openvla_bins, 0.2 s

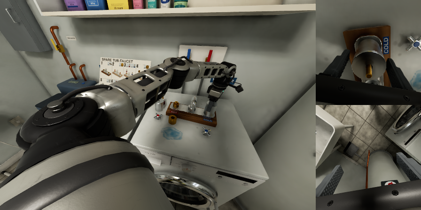R 439 138 -89, 0 79 61, -58 -50 64, 110. L 306 6 604, 0 79 61, -65 46 -61, 74. Base. Head 55 38. Camera 475, 0 -79 -61

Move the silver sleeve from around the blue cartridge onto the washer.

128 128 128 128 128 128 255 128 128 128 128 128 128 78 128 128 128 128 128
